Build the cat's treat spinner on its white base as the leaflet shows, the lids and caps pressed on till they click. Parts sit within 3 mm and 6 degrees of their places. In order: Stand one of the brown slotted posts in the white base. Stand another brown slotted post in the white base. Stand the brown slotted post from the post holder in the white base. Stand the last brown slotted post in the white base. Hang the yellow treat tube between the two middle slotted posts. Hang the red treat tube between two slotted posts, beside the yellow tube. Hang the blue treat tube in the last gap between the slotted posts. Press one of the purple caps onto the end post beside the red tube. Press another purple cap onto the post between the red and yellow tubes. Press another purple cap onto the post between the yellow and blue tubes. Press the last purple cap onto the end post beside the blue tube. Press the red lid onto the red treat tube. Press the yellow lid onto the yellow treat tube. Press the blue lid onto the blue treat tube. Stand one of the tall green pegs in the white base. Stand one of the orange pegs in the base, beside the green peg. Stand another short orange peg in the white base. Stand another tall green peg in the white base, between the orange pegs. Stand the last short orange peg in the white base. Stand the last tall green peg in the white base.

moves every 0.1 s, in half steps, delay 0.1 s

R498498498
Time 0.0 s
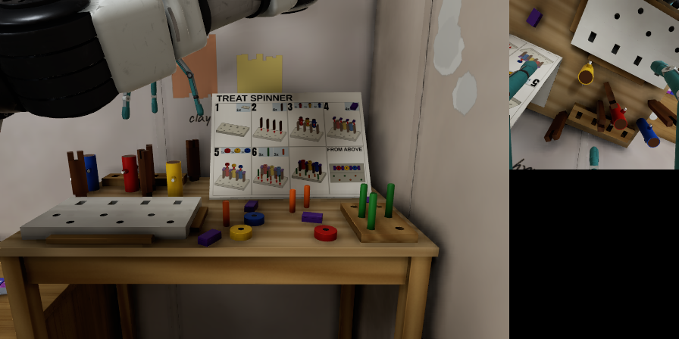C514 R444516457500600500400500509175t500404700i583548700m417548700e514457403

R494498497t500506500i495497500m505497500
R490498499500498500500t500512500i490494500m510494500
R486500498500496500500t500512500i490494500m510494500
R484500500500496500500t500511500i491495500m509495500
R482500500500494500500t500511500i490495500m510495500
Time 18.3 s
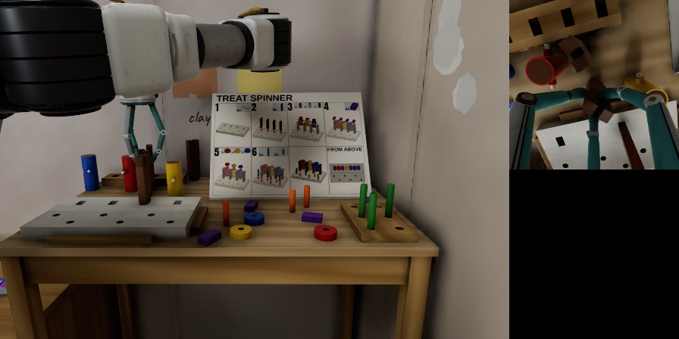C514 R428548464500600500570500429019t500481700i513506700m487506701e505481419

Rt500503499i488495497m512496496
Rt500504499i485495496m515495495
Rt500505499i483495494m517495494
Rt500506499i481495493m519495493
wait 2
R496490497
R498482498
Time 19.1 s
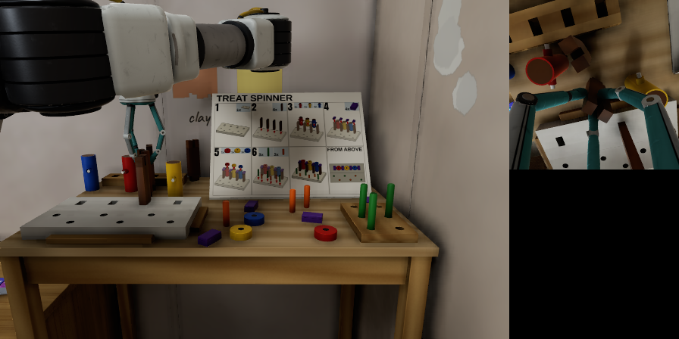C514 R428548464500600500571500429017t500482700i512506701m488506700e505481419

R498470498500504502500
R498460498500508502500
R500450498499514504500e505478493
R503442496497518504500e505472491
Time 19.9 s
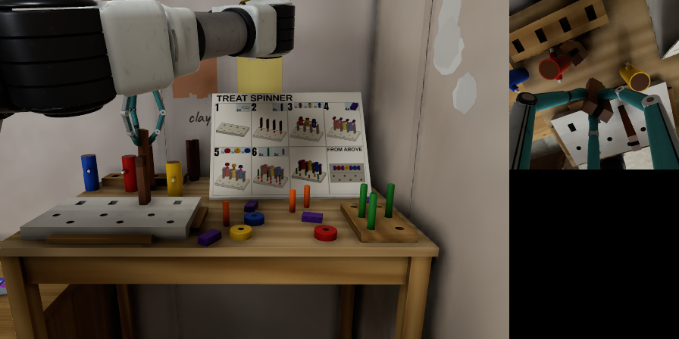C514 R430532463496600499557501418017t500482700i512506701m488506700e507473416

R555438453493536507500
R571458439493538507500
R584490430491540507500
R588518427491542507500
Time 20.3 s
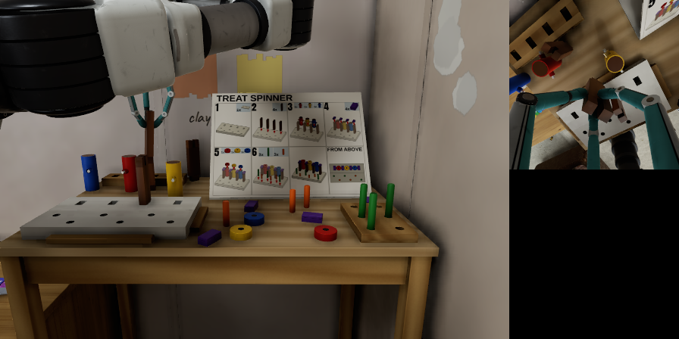C514 R438522456492600497540500409017t500482700i512506701m488506700e515472409

R584540428489542507500
R575552435489540505500
R560558445489536505500e557538419
R546556458490530503500e543532433
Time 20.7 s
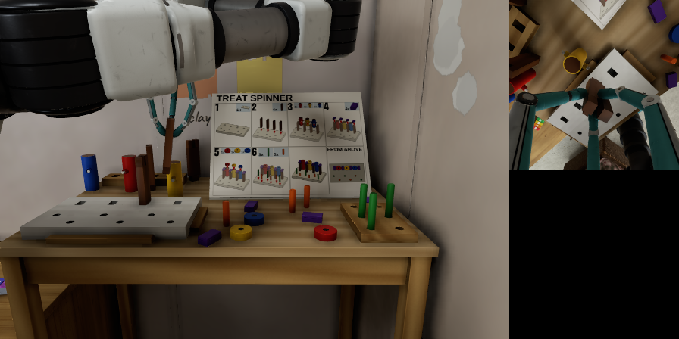C514 R455529442485599494513496401017t500482700i512506701m488506700e532480389

R528550473492522503500e528526453
R514540486496514501500e518518468
R503524492e511512481
R499508496
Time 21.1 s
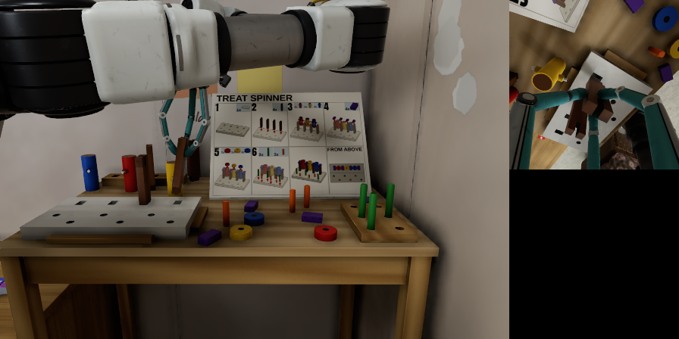C514 R460538437482598492500492400017t500482700i512506701m488506700e536483383

hold
hold
hold
hold
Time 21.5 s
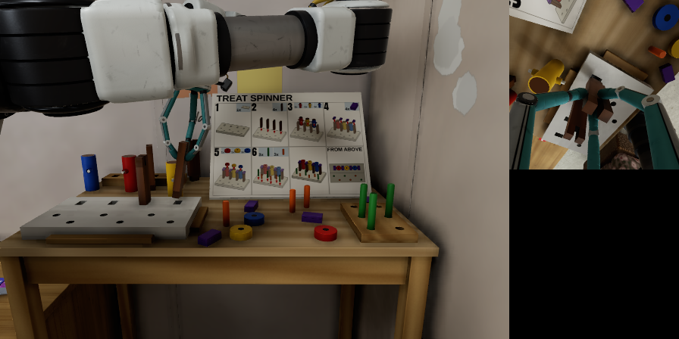C514 R460539437483598492499492400017t500482700i512506701m488506700e536483383

R496502497498500500500
R496506497
R494510499498500498500
R494510499
R496510499
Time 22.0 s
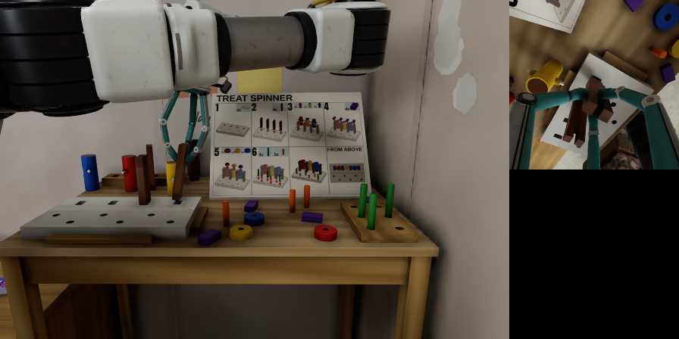C514 R460540437483598491499491400017t500482700i512506701m488506700e535484383

R498510498
R502506500
R504502503
R502498498504500499500
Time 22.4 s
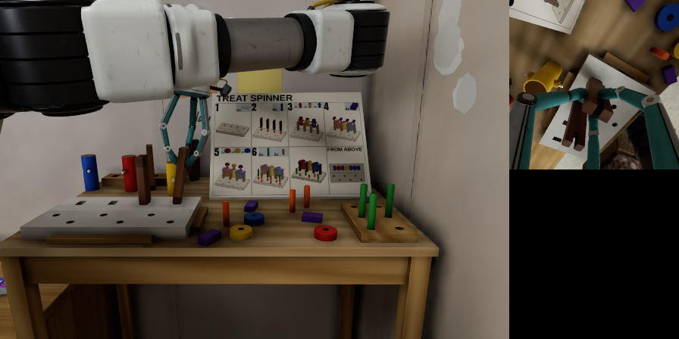C514 R460542437483598491499491400017t500482700i512506701m488506700e535484383

R501496490510502499500
R498496484514502500500
R496496483514502498500
R489496489509500491500
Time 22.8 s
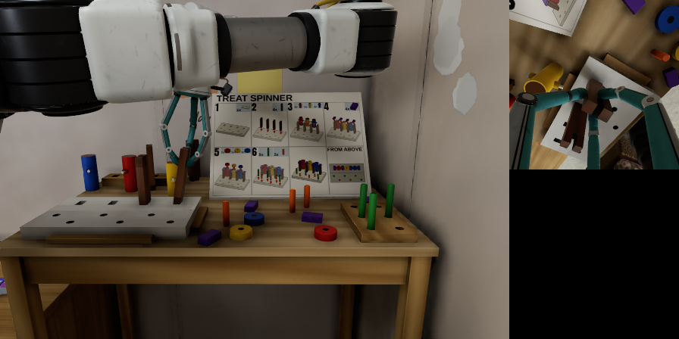C514 R461542436484599498498498400017t500482700i512506701m488506700e537484379

R484496496504500486500
R480496497500500484500
R480498499500500484500
R480500497500500486500
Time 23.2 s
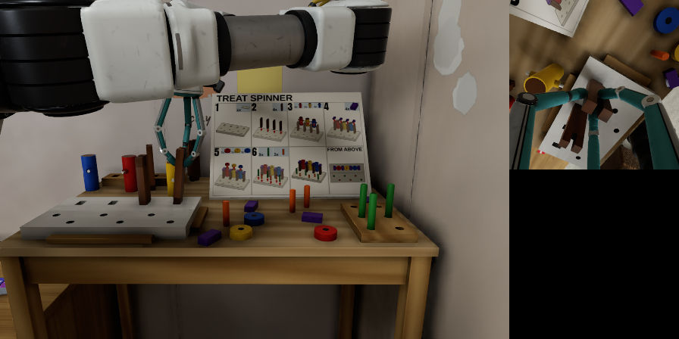C514 R459542436493600500498499400017t500482700i512506701m488506700e535482384

R480502497500500486500
R482502498500500486500
R486504498499500490500
R490506497
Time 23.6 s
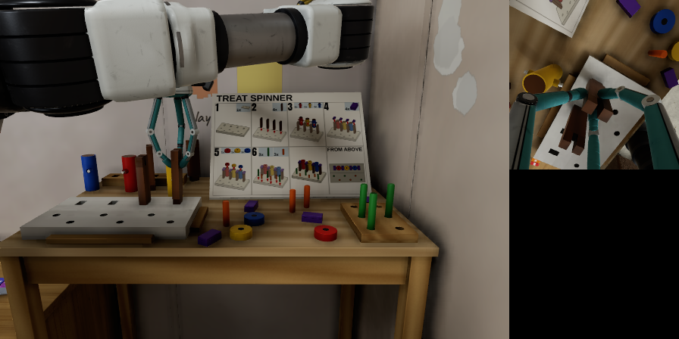C514 R456543436500600499498499400017t500482700i512506701m488506700e532481389

R494510497
R496512497
R496512497
R496512497
